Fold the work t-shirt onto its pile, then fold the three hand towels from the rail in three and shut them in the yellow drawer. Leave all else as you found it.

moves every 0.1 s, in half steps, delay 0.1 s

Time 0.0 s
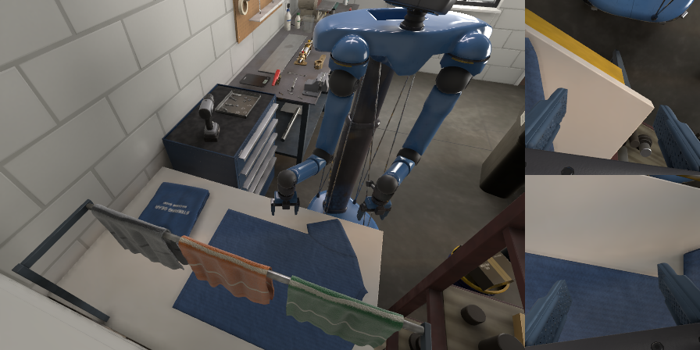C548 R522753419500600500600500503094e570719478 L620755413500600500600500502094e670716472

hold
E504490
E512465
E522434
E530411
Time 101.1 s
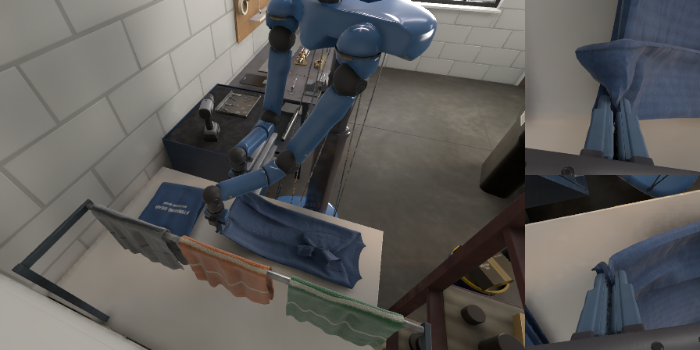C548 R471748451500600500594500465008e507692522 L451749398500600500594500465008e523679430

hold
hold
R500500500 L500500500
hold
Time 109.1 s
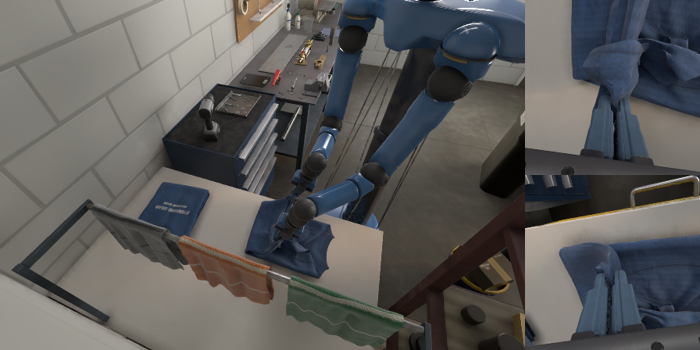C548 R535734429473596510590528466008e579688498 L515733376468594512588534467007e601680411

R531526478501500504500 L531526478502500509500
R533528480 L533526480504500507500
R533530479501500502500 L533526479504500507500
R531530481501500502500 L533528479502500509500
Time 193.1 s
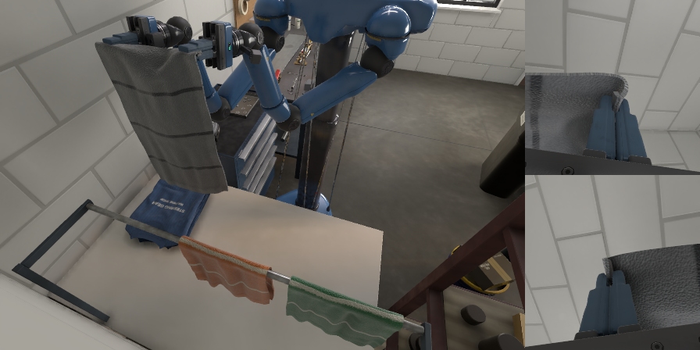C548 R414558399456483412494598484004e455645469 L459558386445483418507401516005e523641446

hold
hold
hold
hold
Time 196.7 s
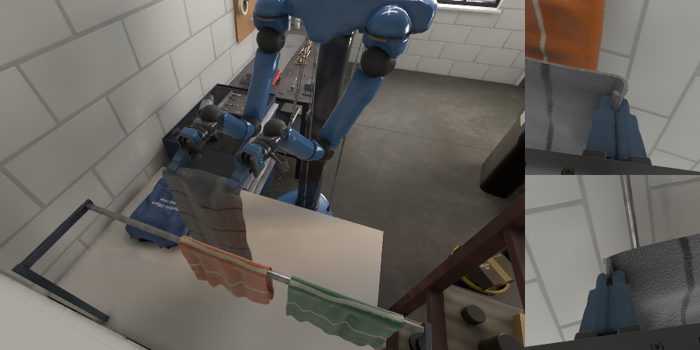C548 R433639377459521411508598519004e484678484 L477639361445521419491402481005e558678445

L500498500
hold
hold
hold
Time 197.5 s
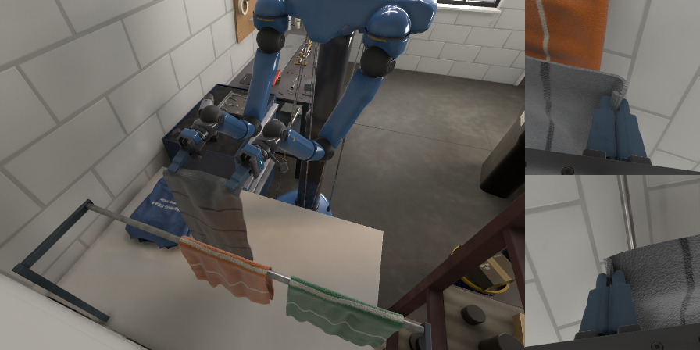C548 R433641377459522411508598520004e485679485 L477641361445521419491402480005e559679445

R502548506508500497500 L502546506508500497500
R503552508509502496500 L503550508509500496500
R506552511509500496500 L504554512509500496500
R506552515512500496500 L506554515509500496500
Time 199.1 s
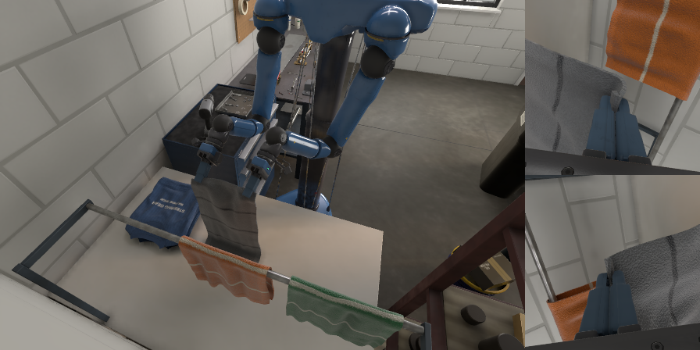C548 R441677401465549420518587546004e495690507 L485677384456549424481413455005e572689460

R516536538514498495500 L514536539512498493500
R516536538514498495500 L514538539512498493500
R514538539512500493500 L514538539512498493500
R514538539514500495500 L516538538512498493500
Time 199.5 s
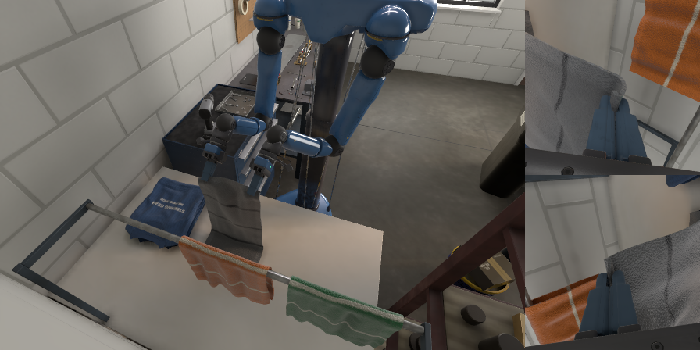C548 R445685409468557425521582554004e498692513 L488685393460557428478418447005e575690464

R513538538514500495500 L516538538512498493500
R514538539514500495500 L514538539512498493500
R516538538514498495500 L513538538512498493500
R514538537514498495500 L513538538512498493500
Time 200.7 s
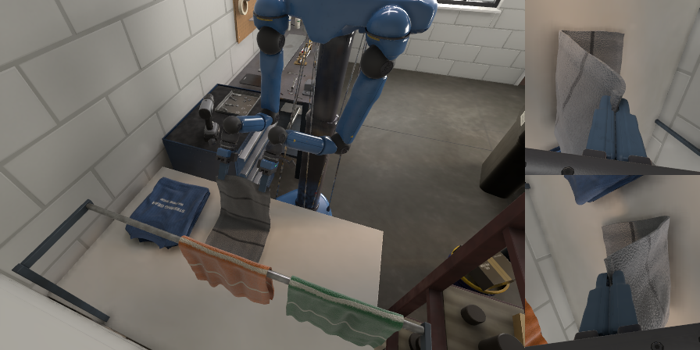C548 R454712436478582446529558576004e507694530 L498712419475581448470442424005e585693471

R516540538516500495500 L514540539514498492500
R516540538516498495500 L514540537516498491500
R516540538517498493500 L513538538517498493500
R513540538517500493500 L513538538516498491500
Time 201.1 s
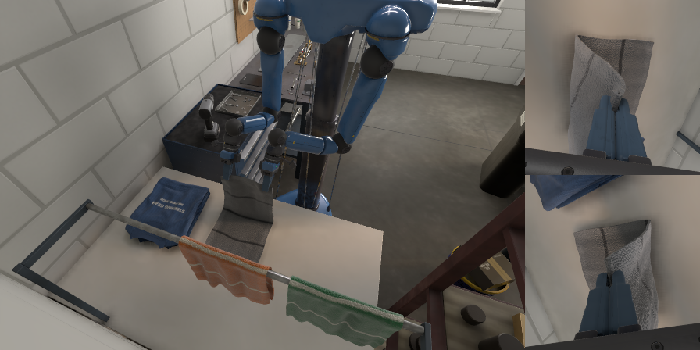C548 R457720443481587455531549582004e509694533 L501720426479587456468451419005e586693472

R513540538517500493500 L514540537516498491500
R513540538515500494500 L514540537517498493500
R512536533515500494500 L513536535515498494500
R511532529514498495500 L511532532512498493500
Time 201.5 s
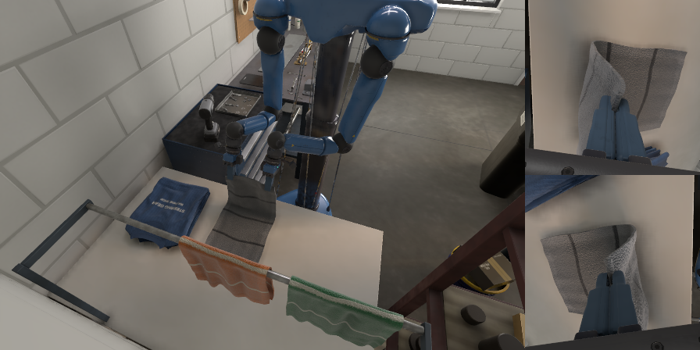C548 R460729452486593466533537587004e511694536 L504729434486593466467463413005e588693472

R508526524512498496500 L509526523511498494500
R507518520509500496500 L507520517509500496500
R504508509 L504510509
hold
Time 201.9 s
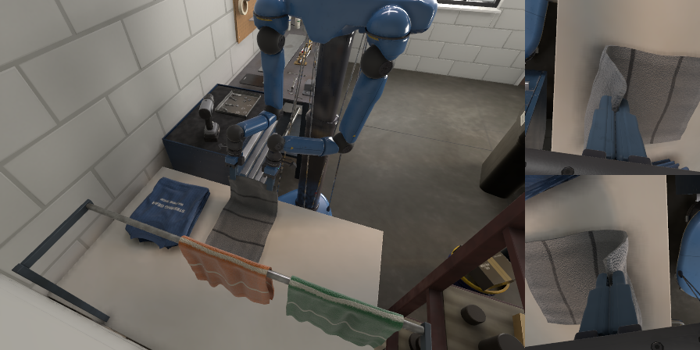C548 R462735457490596474534528590004e512694537 L506735440490596474466472410005e588694473

R500500500
L500500500
hold
hold
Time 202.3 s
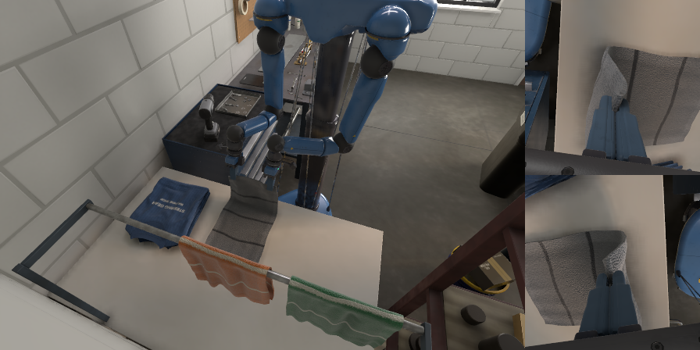C548 R462735457490596474534528590004e512694537 L506736440490596474466472410005e589694473

hold
hold
hold
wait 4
R501504502 L500502500
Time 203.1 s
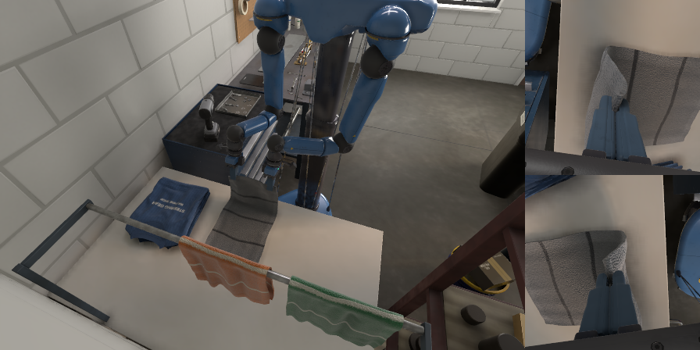C548 R462735457490596474534528590004e512694537 L506736440490596474466472410005e589694473

R501516502e501516502 L500516500e500516500
R500532500e500534500 L500532500e500534500
R500542500e500542500 L500542500e500542500
R500544500e500540500 L500544500e500540500
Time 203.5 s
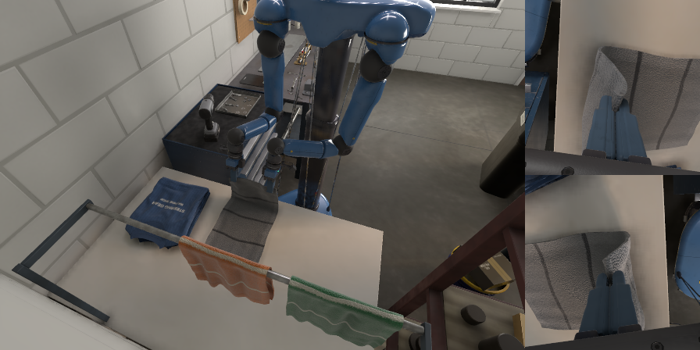C548 R462740457490596474534528590004e512698537 L506741440490596474466472410005e589697473

R500540500e500540500 L500540500e500540500
R500526500e499536498 L501526502e500536500
hold
R500500500 L500500500
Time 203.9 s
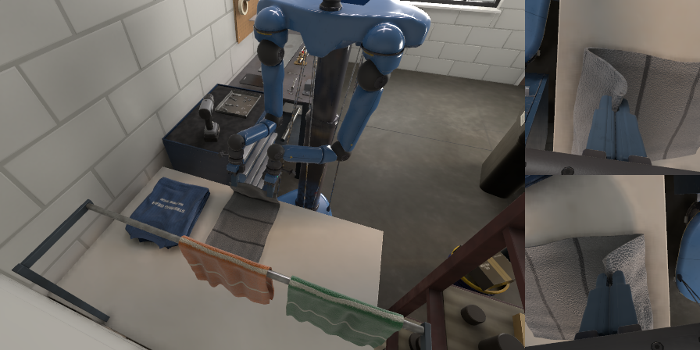C548 R462748457490596474534528590004e512706537 L506748440490596474466472410005e589706473

hold
hold
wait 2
R501502494504500499500 L499502496503498500500
R498506487506500498500 L496506488506498498500
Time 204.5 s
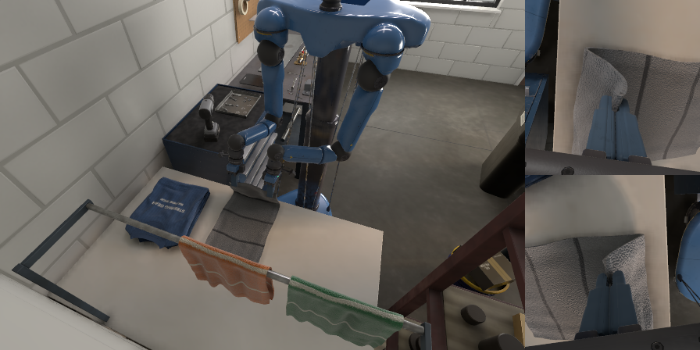C548 R462748457490596475534527590004e512707536 L506748440490596474466472410005e588706473

R493510480508500497500 L494508482509500496500
R492512476509500496500 L492510476511500494500
R491514472514500495500 L491514472512500496500
R490516470514500495500 L491516472514500495500
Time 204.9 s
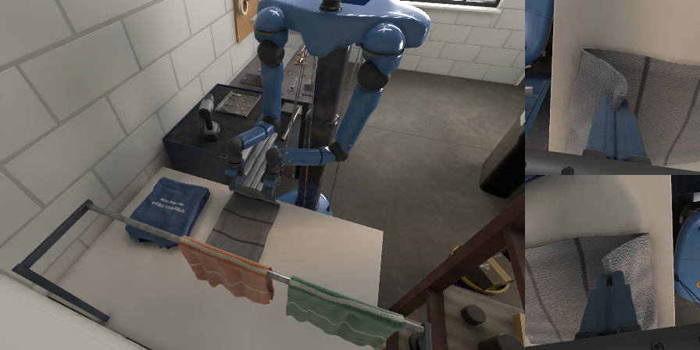C548 R461750453492598479534522591004e508707532 L505750437493598480466478408005e585705471

R490516470514500495500 L491516472514500495500
R491516472514500495500 L491516472514500495500
R491516472514500495500 L490516473514500495500
R490518473515500494500 L490516473514500495500
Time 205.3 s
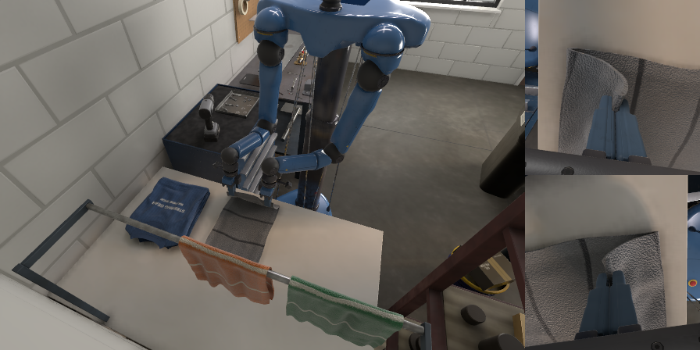C548 R459753447496599490535511593004e502706521 L503754430496599490466489407005e578704466

R490518473515500494500 L490518473515500494500
R490518473515500494500 L490520473516500495500
R490520473516500495500 L490520473516500495500
R490520473516498495500 L491520474514500495500
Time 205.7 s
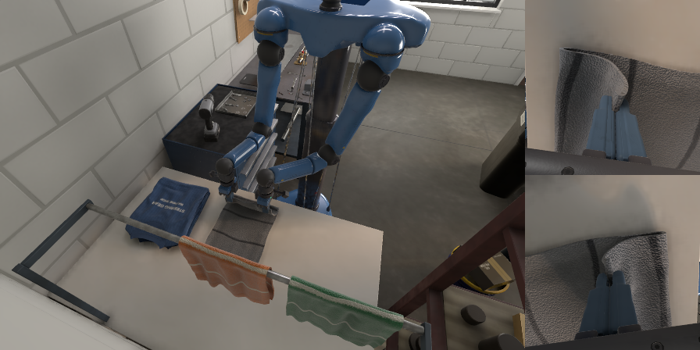C548 R457758441501600501535499593004e496704509 L501758424500600501465502406005e571701460

R491520474514498495500 L491520474514500495500
R491520474512500496500 L490522473514500495500
R490520473512500496500 L490520473512500496500
R490520473511500494500 L490520473512500496500
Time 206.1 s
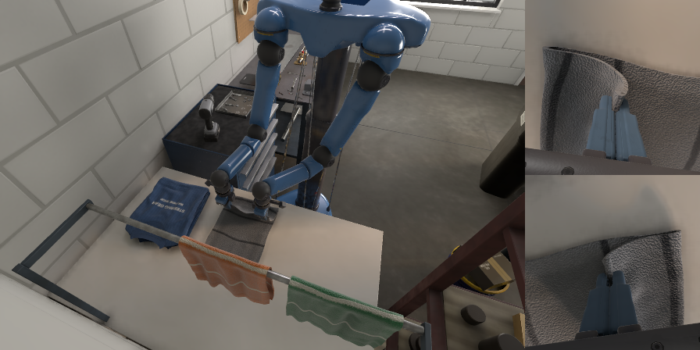C548 R455763435504599513535487593004e490699498 L498763418504599512466513407005e563696452

R489518476509500496500 L491518474509500496500
R491514477508500497500 L492514476506500498500
R493512480 L494512482504500499500
R496508488503500500500 L495508486504500499500
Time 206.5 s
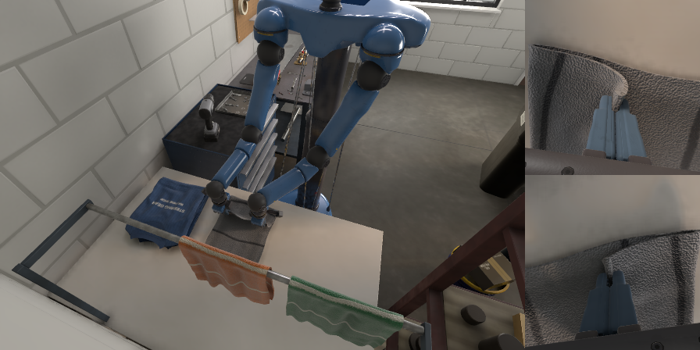C548 R452767429507598520534479592004e484692486 L496767412507598520466521408005e556689445

R498504494
R500500497502500499500
hold
L500500500
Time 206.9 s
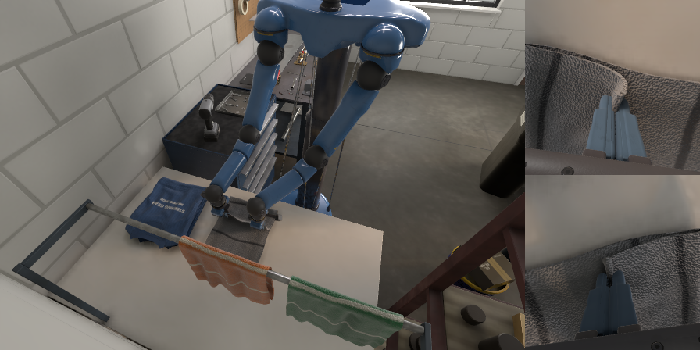C548 R452768427508597521534477591004e483689483 L496768410507597521466523409005e553686442

hold
hold
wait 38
R499500498500500500518 L500500500499502498517
L498500497
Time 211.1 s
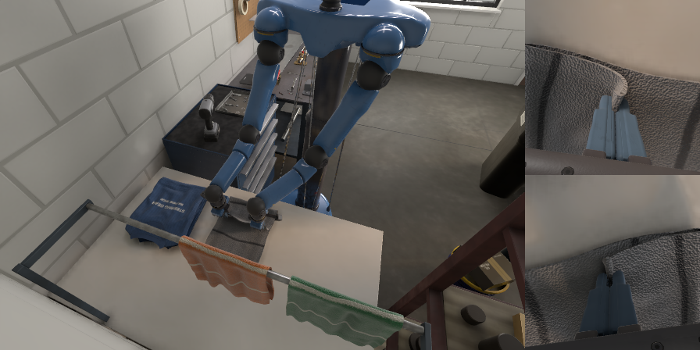C548 R452768427508597521534477591004e483689483 L496768410508597521466522409005e553686442

R498498497
R498498497 L498498497
R498500494 L498500494
R496500491497500500500 L497500490
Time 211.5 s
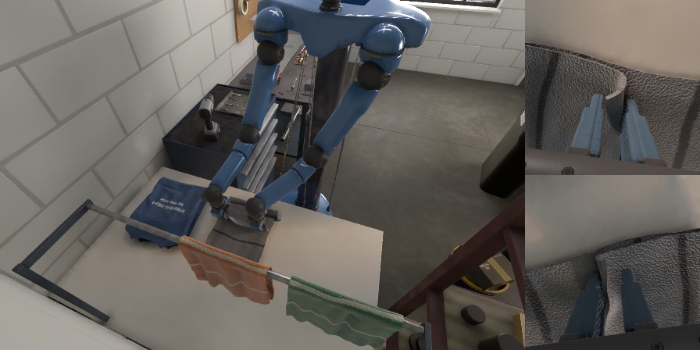C548 R451768426508597522534477591022e482688482 L495768409508597521465522409022e552685441

R492496479492500503500 L493498480494500502500
R489496468486502505500 L487494469485500506500
R487492465480500507500 L487490465480500507500
R486486468477500509503 L488486467479500508503
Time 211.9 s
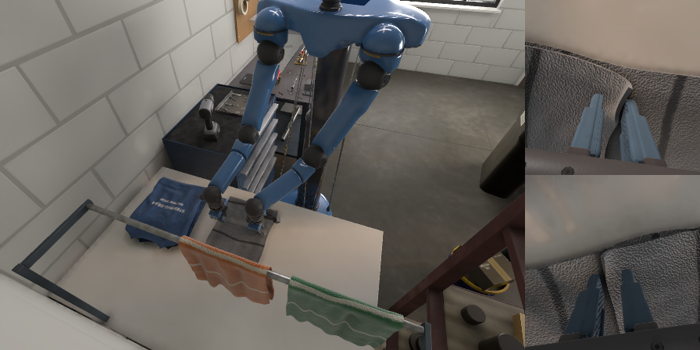C548 R449768420506599514535485592022e481687480 L493768404506599514465515407022e551684440

R491478474477500509500 L490478473477500509500
R494470482477500509505 L494474482477500509505
R496466488479500508500 L496468488479500508500
R496466491480500507500 L497464492480500507500
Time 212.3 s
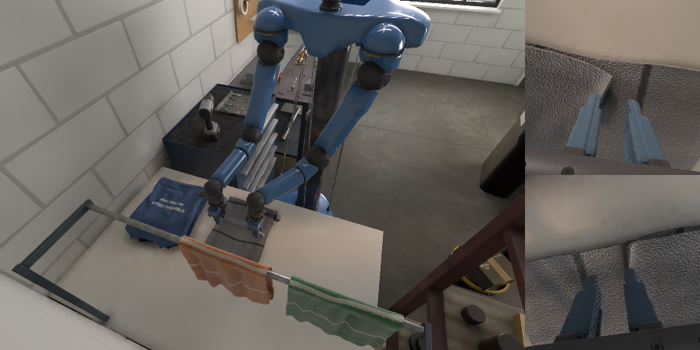C548 R447762415498600497535504593027e484692486 L491762399499600497465497407027e556689444

R497464492482500506500 L497464492482500506500
R497464492484500505504 L497464492482500506504
R497466492485500506500 L497464492485500506500
R497466492485500506500 L497464492485500506500
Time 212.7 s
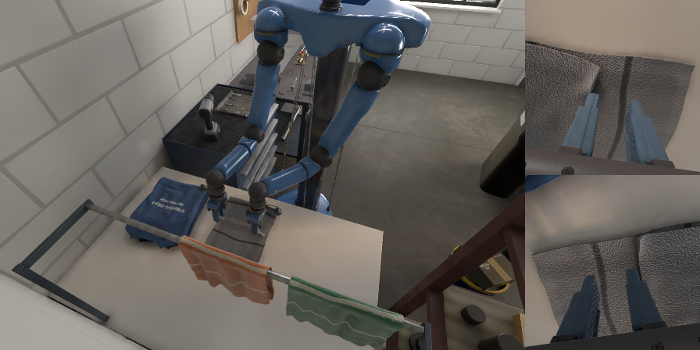C548 R446753413493598482535519592031e488697494 L490753397493598482465481408031e561694450

R498468494486500505500 L497468492486500505500
R498470494486500505503 L498472494488500504503
R499476496491500504500 L499476496490500503500
R498482497494500502500 L498482497492500503500
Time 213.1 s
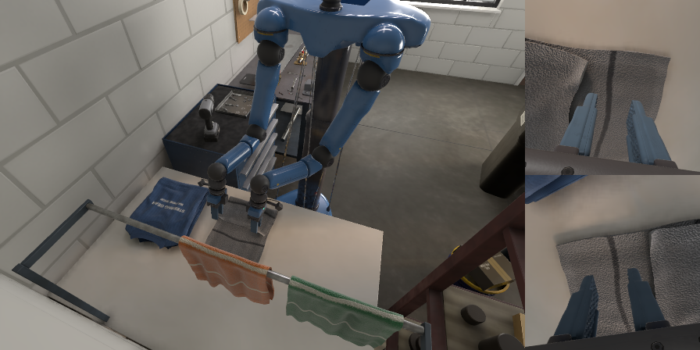C548 R446748412490596473534529590034e490699498 L490748395490596473466472410034e563696452

R499490498496500501500 L499490498
hold
L500500500
hold
B501500501
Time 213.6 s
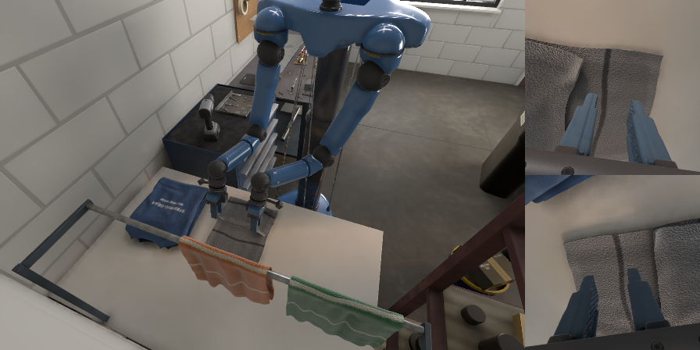C548 R446746412489595471534531589034e490699499 L489746395489595471466469411034e564696453

B505500511
B512501529
B518502544
B521503550
